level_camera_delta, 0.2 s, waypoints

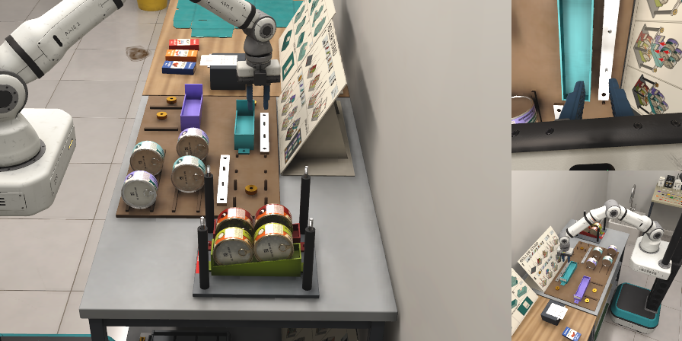R 13 926 1780, 0 100 0, 99 0 13, 31. Base. Camera 1044, 0 54 84, 100 -1 0

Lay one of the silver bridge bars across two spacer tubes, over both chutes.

R509523547500507500500 B500500500
